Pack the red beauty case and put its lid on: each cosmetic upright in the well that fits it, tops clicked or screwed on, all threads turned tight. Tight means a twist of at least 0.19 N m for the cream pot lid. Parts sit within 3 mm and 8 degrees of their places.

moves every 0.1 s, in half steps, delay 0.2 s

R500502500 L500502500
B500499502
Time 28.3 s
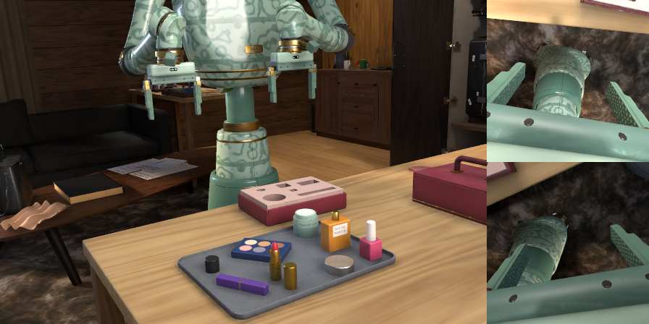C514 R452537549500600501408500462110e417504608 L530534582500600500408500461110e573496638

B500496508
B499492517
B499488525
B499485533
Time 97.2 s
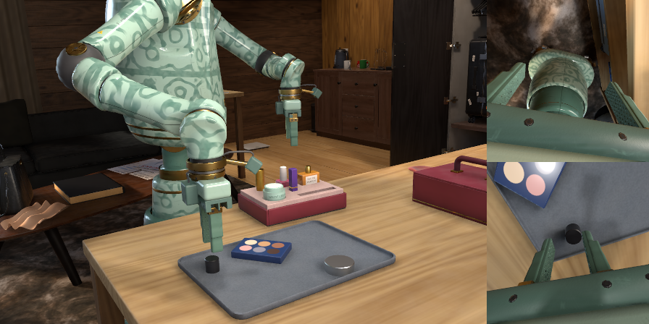C514 R477584449500600500538500407039e420504483 L531569608500600500503500400110e516513679

hold
hold
hold
R501504501
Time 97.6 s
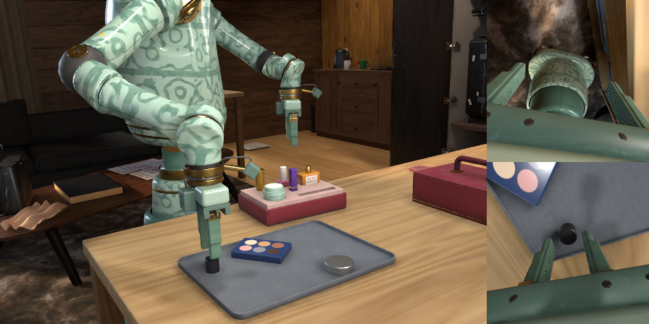C514 R477585448500600500538500408039e420504483 L531569608500600500503500400110e516513679

hold
hold
R500506500
R500518500
R499530499
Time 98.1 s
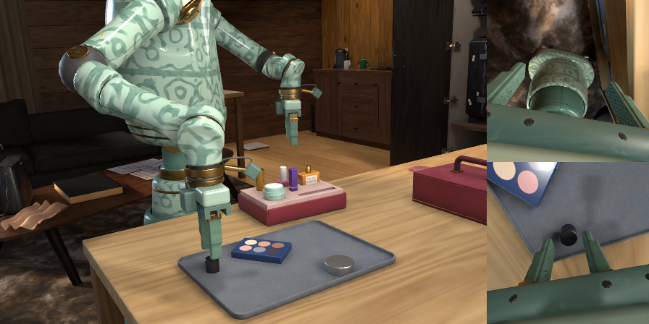C514 R477585448500600500538500408039e420504483 L531569608500600500503500400110e516513679

R500530497
R500526500
hold
R499506501
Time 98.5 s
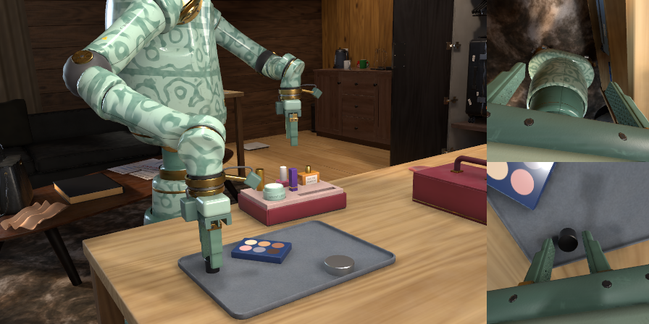C514 R477590448500600500538500408039e422507484 L531569608500600500503500400110e516513679

hold
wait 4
R499502499
hold
hold
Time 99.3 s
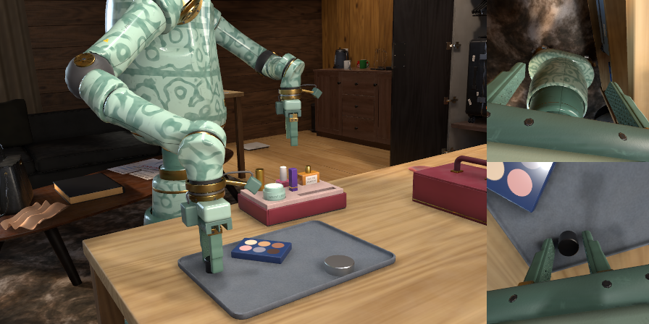C514 R477592448500600500538500408039e422508484 L531569608500600500503500400110e516513679

hold
R500502500500500500461
hold
hold
hold
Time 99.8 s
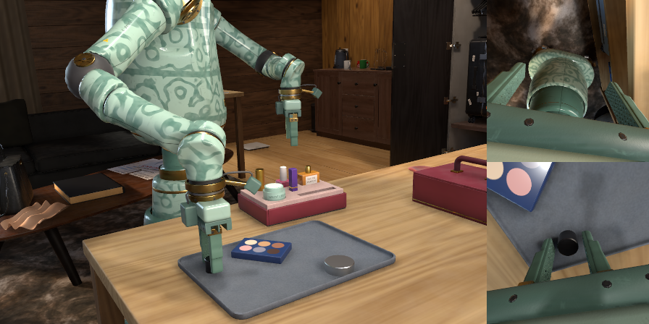C514 R477592448500600500538500408027e422508484 L531569608500600500503500400110e516513679

R504492507
R513474521
R526466541
R538466565
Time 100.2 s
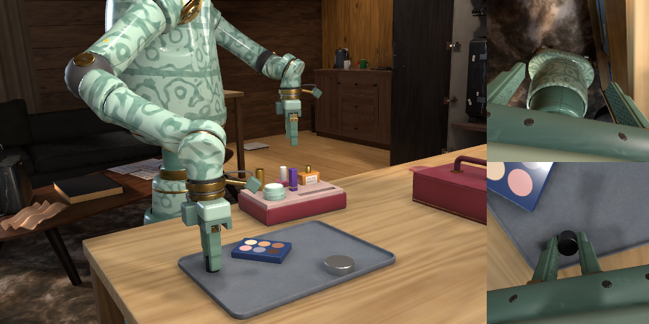C514 R477591449500600500538500408025e422507484 L531569608500600500503500400110e516513679

R549470580e500492494
R551474585
R551474585
R551472585
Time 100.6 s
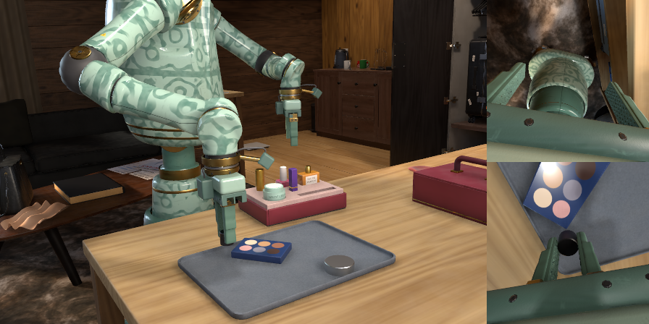C514 R485583462500600499538499408025e421505483 L531569608500600500503500400110e516513679

R553472587
R553474587e547500475
R553474587e555502475
R554472588501498499500e570496470
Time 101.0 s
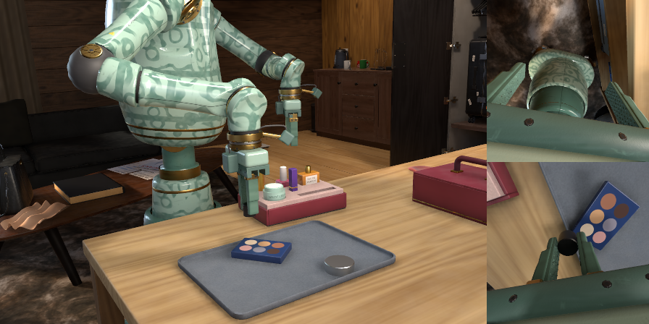C514 R496577480500600499538499408025e427504479 L531569608500600500503500400110e516513679

R554470588e580496472
R553472587e588504481
R553472584e591512491
R553472584e593524506
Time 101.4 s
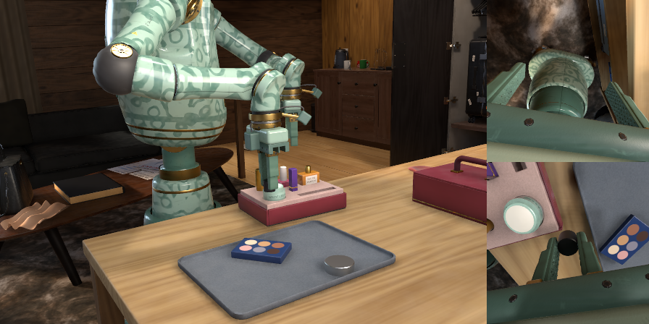C514 R507570500500600499539499408025e441505474 L531569608500600500503500400110e516513679

R553472584e592534520
R553472587e596536530
R553472587e600532537
R553474587e601526545
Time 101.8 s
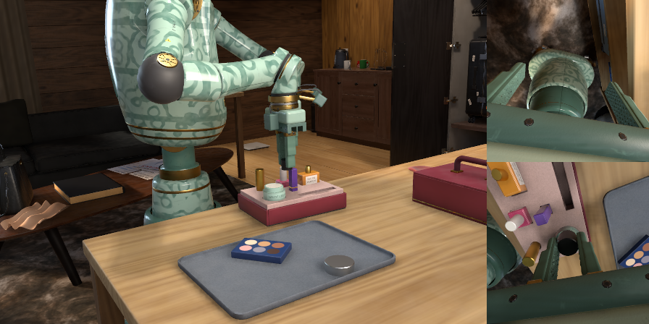C514 R519564518500600499539499408025e461511475 L531569608500600500503500400110e516513679

R545494575e581526549
R534524553e544532547
R519542531e512530538
R506542513e493522522
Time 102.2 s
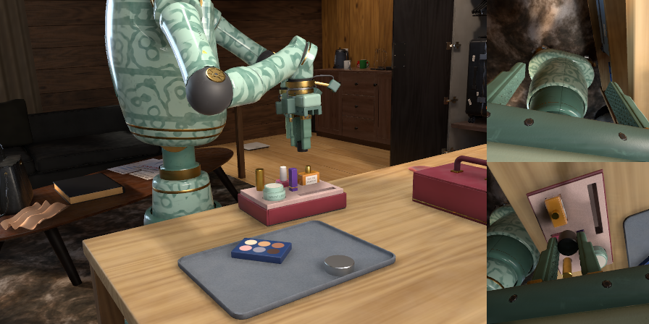C514 R530559537500600499540499408025e481519486 L531569608500600500503500400110e516513679

R499530501e490512509
R499514499500500500500
hold
hold
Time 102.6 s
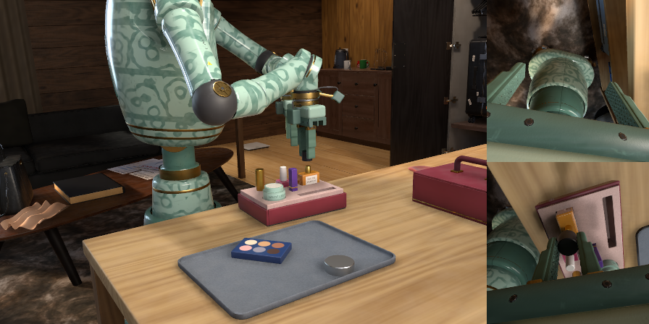C514 R532566541500600500540500408025e481524492 L530569608500600500503500400110e516513679

R499504499
R499508499
R500516500
R500520500
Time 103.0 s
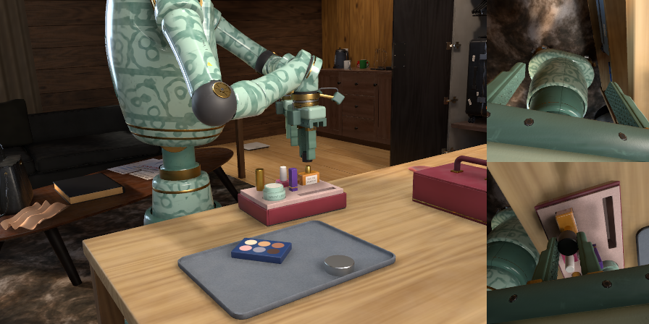C514 R532567541500600500540500408025e481525492 L531569608500600500503500400110e516513679

R500518500
R500518500
R500522500
R499524499
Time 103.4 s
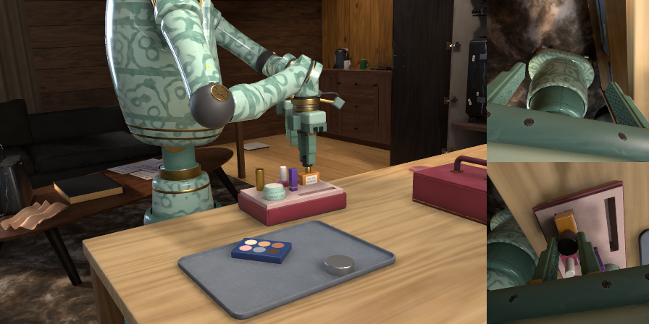C514 R532570541500600500540500408025e479526493 L531569608500600500503500400110e516513679

R500516500
R500512500
R500514500
R499518499
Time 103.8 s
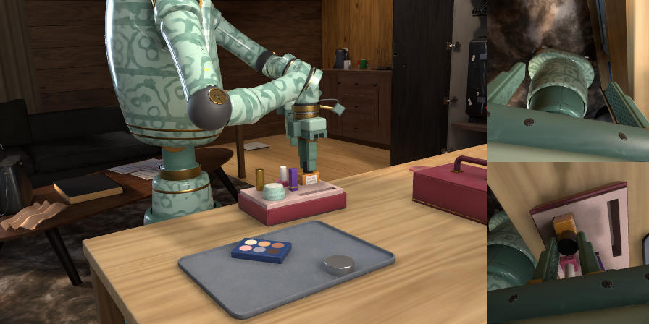C514 R533574541500600500540500408025e478527494 L531569608500600500503500400110e516513679

R497522500
R497524500
hold
R497514500
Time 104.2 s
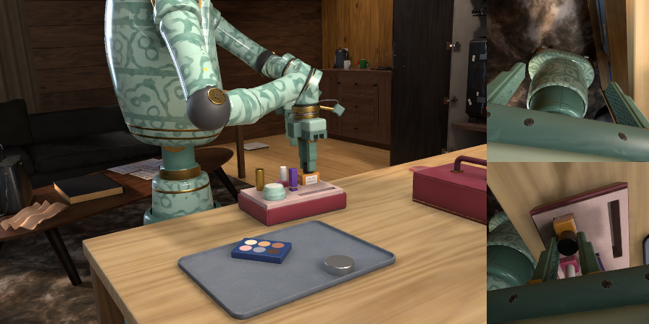C514 R533574541501600500540500408025e478527494 L530569608500600500503500400110e516513679

R497504500
R497494500e501498499
R497482500
R499480499
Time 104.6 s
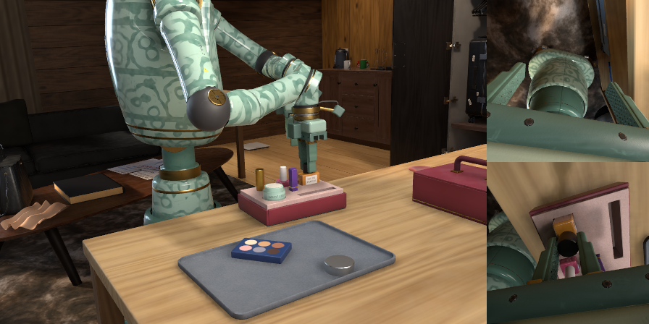C514 R533575541500600500539500408025e478528494 L531569608500600500503500400110e516513679

hold
R500500500
hold
hold
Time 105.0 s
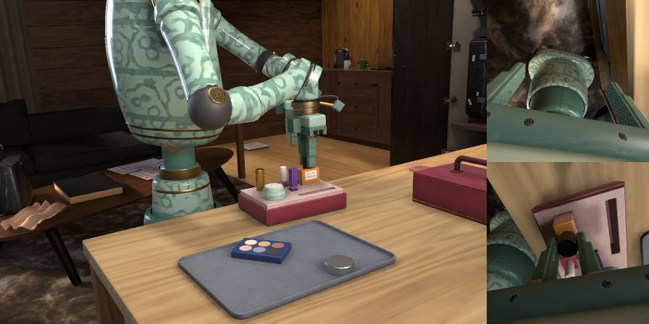C514 R532571541500600500540500408025e478527494 L531569608500600500503500400110e516513679

R499512501
R499520501
R499520501
R500516500
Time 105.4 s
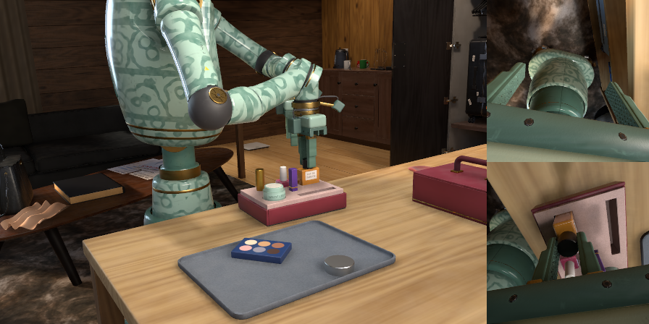C514 R532572541500600500540500408025e478527494 L531569608500600500503500400110e516513679

R500510500
R500508500
hold
hold
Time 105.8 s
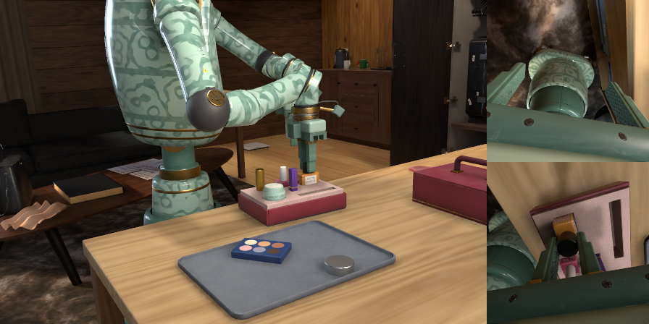C514 R532575541500600500540500408025e477528495 L530569608500600500503500400110e516513679

R500508500500500500540
R500508500500500500540
R500508500500500500540
R499502501501500499540
R499502501501500499538
hold
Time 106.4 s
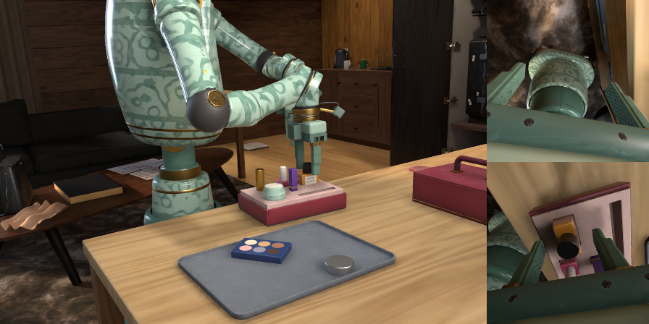C514 R533576541500600500540500408072e477528495 L531569608500600500503500400110e516513679

hold
hold
R497484497499500501500
R496452493
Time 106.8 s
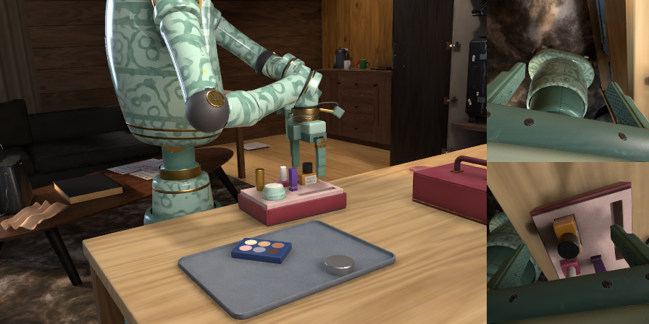C514 R532576541500600500540500408110e477528495 L531569608500600500503500400110e516513679

R486448472498492507500
R471470440493480517500e504454451
R460492415487474522500e489454448
R456506408486472523500e480456451
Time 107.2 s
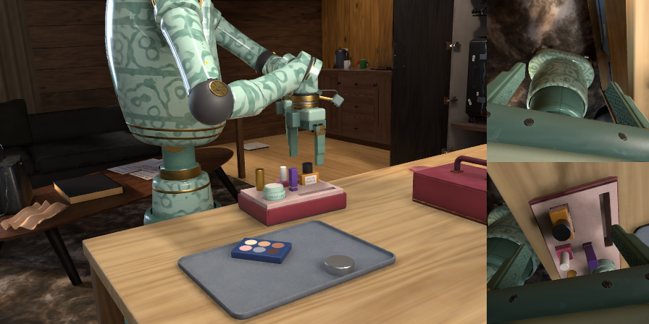C514 R530567537497600498544500410110e479524490 L531569608500600500503500400110e516513679

R456512408486472523500e477458456
R456514405484472522500e476460460
R458516407483472520500e475462466
R458514407482472519500e475464469
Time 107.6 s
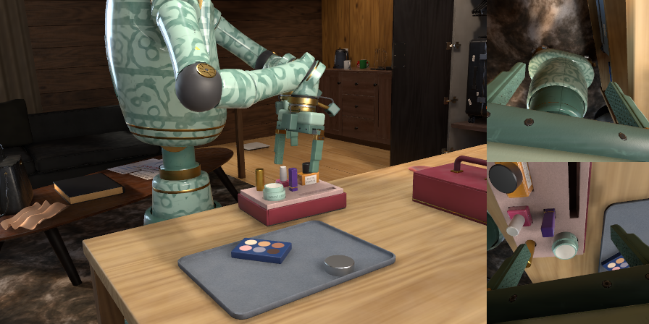C514 R521567517482597486562500421110e475515481 L531569608500600500503500400110e516513679

R459512408481472517500e473466473
R460514407481474517500e473468476
R462512406479474516500e472466477
R461512404478472514500
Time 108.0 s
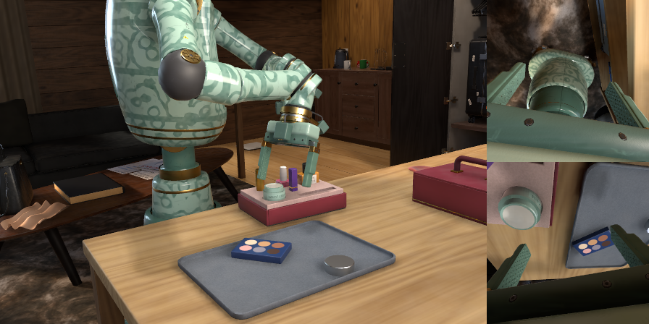C514 R512570496474591469577500436110e468509475 L531569608500600500503500400110e516513679

R462516408477472513500
R463524407477472513500
R471542425481478509500
R483566456488486505500
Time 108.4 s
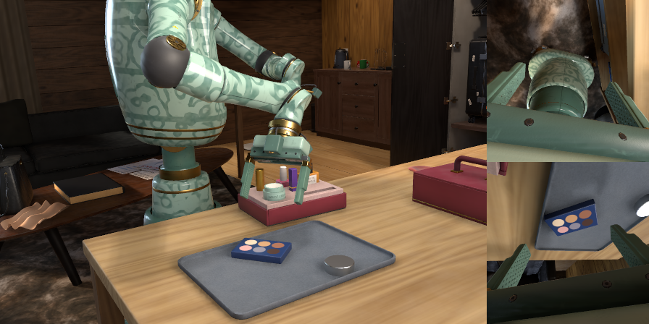C514 R504573476473582449589500454110e462502470 L531569608500600500503500400110e516513679

R494562484
R500534497
R501510501499500499500
hold
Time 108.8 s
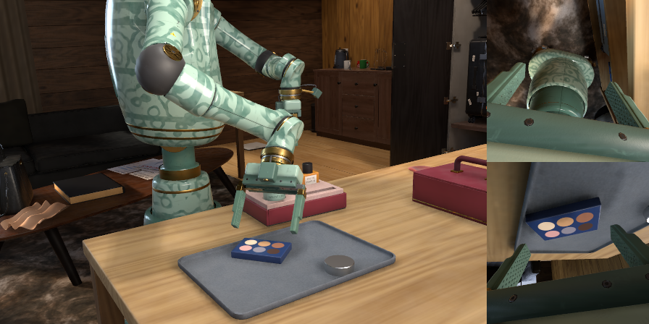C514 R501584467475577441592501462110e459505472 L531569608500600500503500400110e516513679

hold
R500518500
R499534501501498499500
R497534500
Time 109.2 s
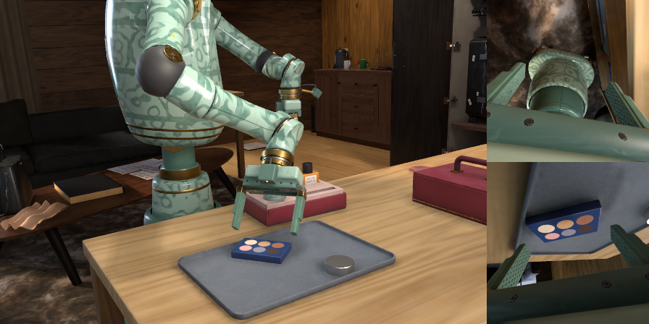C514 R501584467475577441592500462110e459506472 L531569608500600500503500400110e516513679

R500528500
R500516500499500499500
hold
hold
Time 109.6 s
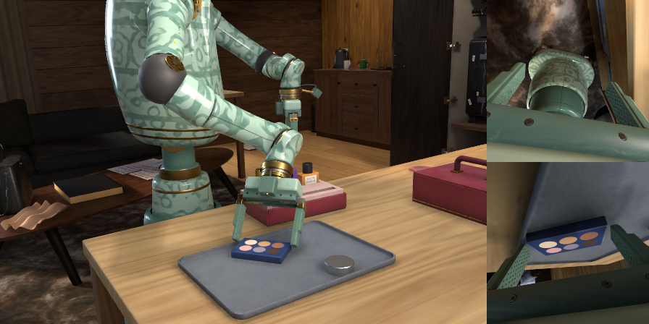C514 R501590467476577441593500463110e459510475 L531569608500600500503500400110e516513679

R500506500501500499460
R500506500501500499460
R500506500499500499460
R500506500499500499490
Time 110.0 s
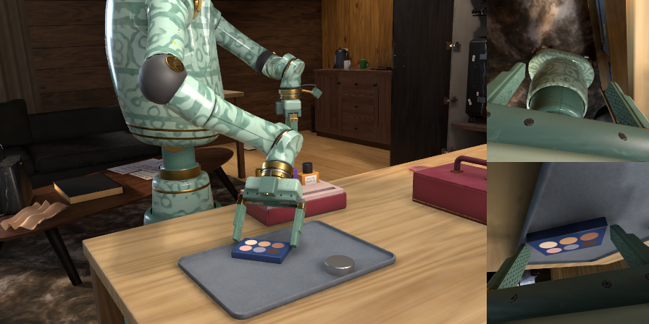C514 R501590467476577441593501463100e459510475 L530569608500600500503500400110e516513679

R501502501501500499490
R508488509509496495490
R517474519516492491500
R524472530523488490500
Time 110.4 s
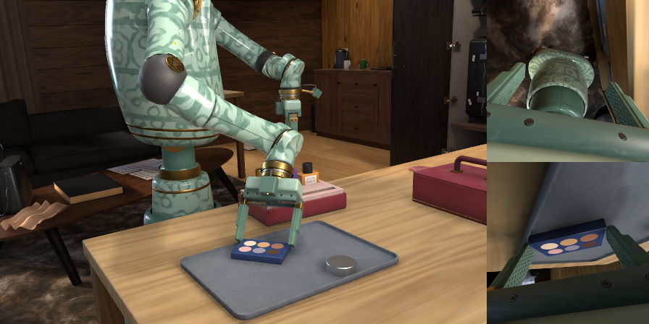C514 R501590467477577441593500464099e459510475 L531569608500600500503500400110e516513679

R529478536529484490500
R530482537530482492500
R530484537533482492500
R530486540533482492500e500456482
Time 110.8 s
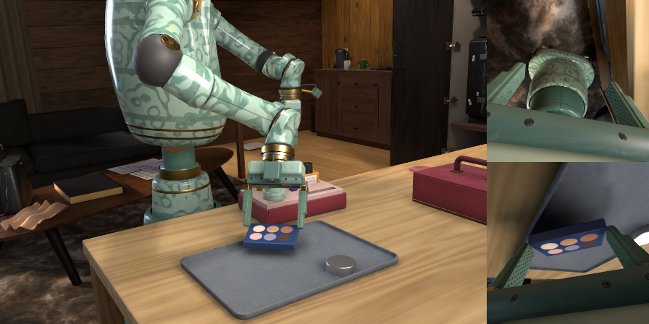C514 R507584474488589455596499473099e458501470 L531569608500600500503500400110e516513679

R530484540532482493500e502460485
R529484539533482495500e507460486
R530484537534482496500
R529482539534482496500
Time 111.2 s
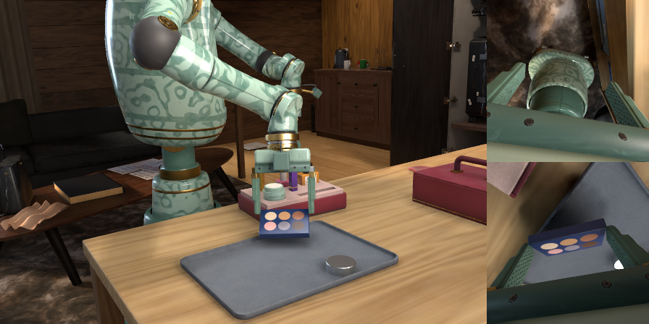C514 R513581483497597477599500486099e459494466 L531569608500600500503500400110e516513679

R529482541533482498500
R527482540533482498500
R527482540534482499500
R527480537534482502500
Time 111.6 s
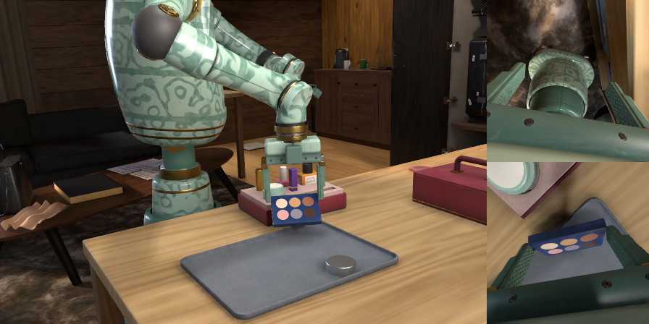C514 R519577492500600503600500500099e460489465 L531569608500600500503500400110e516513679

R526480538532482503500
R524480540532484503500
R524478540532484503500
R523480538532482506500
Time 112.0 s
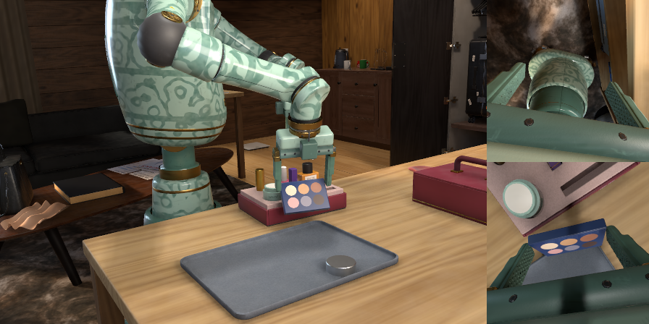C514 R525572500496596528599500514099e462492466 L531569608500600500503500400110e516513679

R522480537531482508500
R522478537531482508500
R522478537532482509500
R522478537532484512500
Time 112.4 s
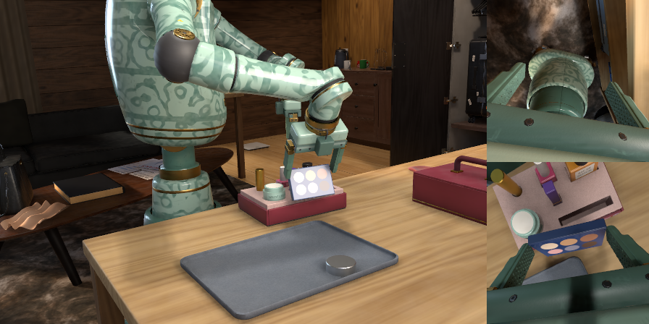C514 R530567509486586549596500527099e468500470 L531569608500600500503500400110e516513679

R522480537531484510500
R519494534528484510500
R515510526522488510500
R508522515511494506500
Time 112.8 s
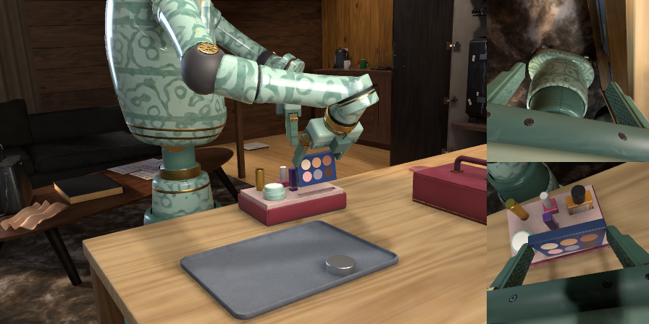C514 R535562517472570565592500539099e479506476 L531569608500600500503500400110e516513679

R502528506
R500520500
hold
hold
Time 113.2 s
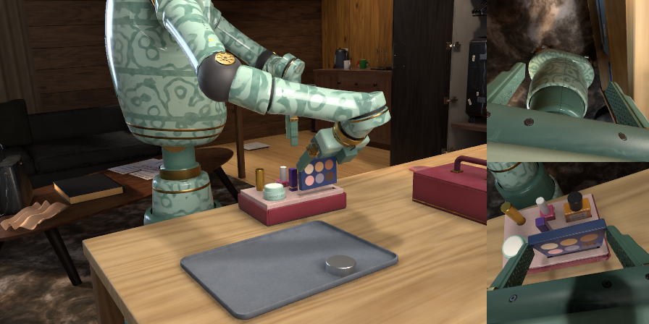C514 R536566520466564569590500543099e486511482 L531569608500600500503500400110e516513679

hold
R501504501496500511500
R501506504494498521500
R501512504495498515500
R501516501
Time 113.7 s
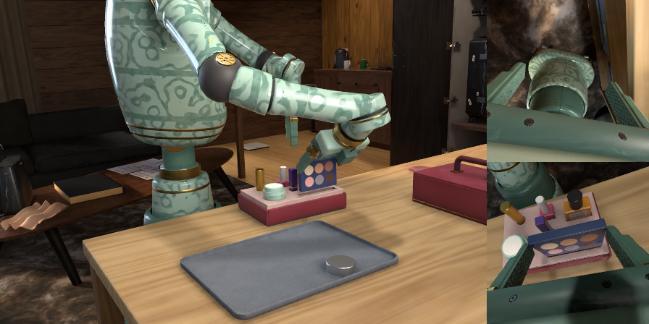C514 R537567520465564568590504543099e487511482 L530569608500600500503500400110e516513679

R500514500
R501510501503500497500
R500512500505500490500
R495514497507500486500
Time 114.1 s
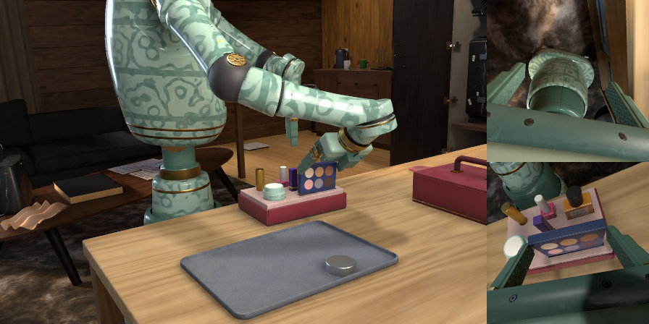C514 R537569520460563567589511544099e491512485 L531569608500600500503500400110e516513679

R496510498504500489500
R499504499502500496500
hold
hold
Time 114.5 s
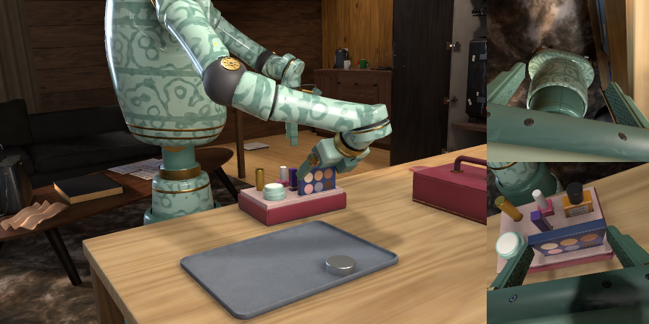C514 R536571520464563569590503544099e488514485 L530569608500600500503500400110e516513679

R499514501
R499526501
R500530500
R499530499
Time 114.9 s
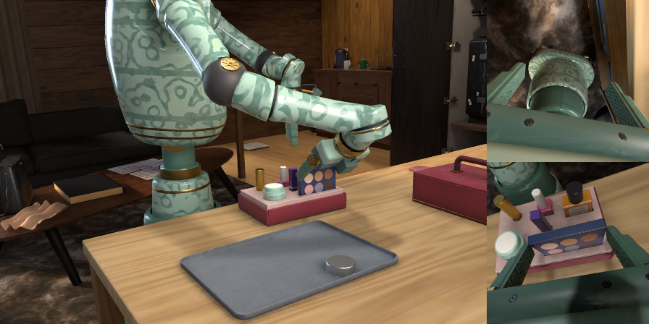C514 R536572520465563569590502544099e488514485 L531569608500600500503500400110e516513679

R500524500
R500514500
hold
hold
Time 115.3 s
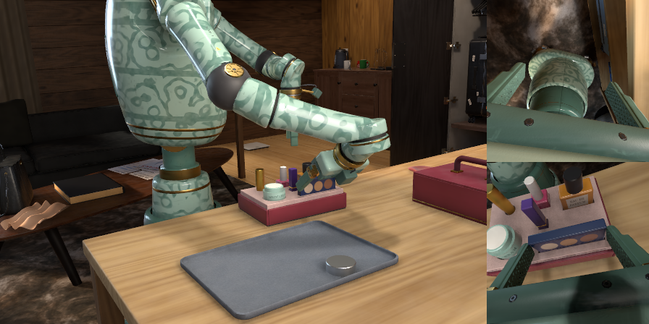C514 R536578520465563569590502544099e489516488 L531569608500600500503500400110e516513679

R500506500500500500511
hold
hold
hold
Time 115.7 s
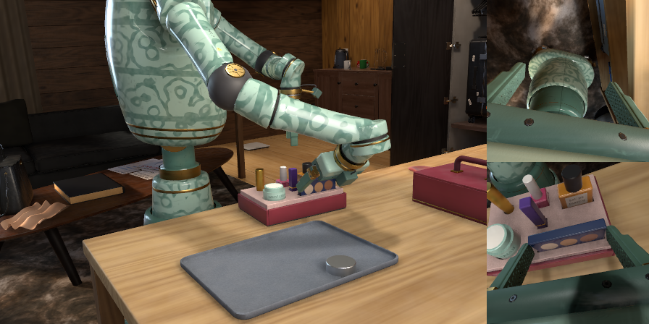C514 R536578520464563569590503544099e490516488 L531569608500600500503500400110e516513679

hold
hold
R500502500
hold
R499488493497500497500
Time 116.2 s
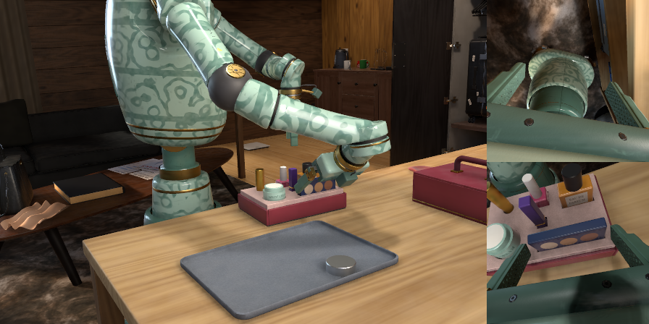C514 R536579520464563569590503544110e490517489 L531569608500600500503500400110e516513679

R499466477495496491500
R496466453489492488500
R493490426480486486500
R494510406474484486500
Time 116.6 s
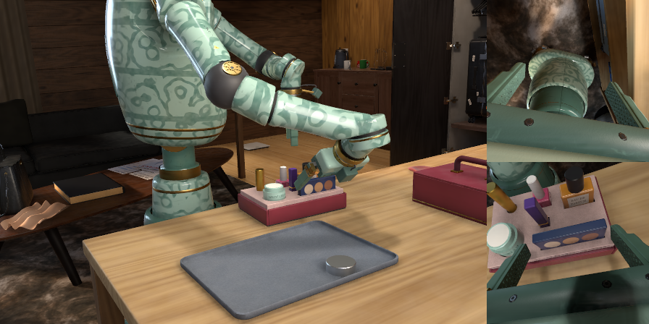C514 R536575518466565568589501545110e487515485 L531569608500600500503500400110e516513679

R495518400473484484500
R495520400471482483500
R494518399470482481500
R495518400471482480500
